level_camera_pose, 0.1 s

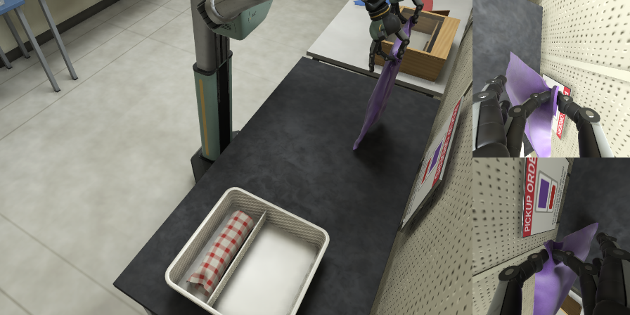R 528 662 1005, 51 82 -28, -80 56 18, 1, tips 0 -11 143, 23 78 145, 0 8 145, -23 77 145. L 639 641 1208, 51 81 -30, 70 -59 -41, 0, tips 0 11 146, 23 -77 145, 0 -7 147, -23 -78 145. Base. Camera 1147, 0 76 65, 100 0 0
R632665501551582472420556518001t500500500i500500500m500500500r500500500 L660660552551581470570441459000t500500500i500500500m500500500r500500500 B500500500

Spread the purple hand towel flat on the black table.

R641666496557576468429565527000t500509496m500486493 L669660547557575466565434463000t500486493m500520491
